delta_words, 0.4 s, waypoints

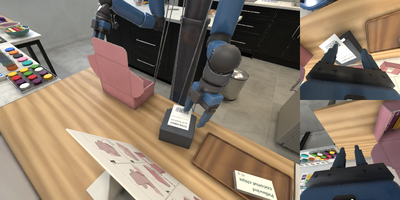R -285 310 782, -30 88 -37, 79 1 -62, 30. L 169 394 344, -17 98 -7, 41 0 -91, 72. Base. Camera 1293, 1 68 74, 100 -2 0

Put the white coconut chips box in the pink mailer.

R right 0 L right 99 down 10 near 116 cw 25 B500500500
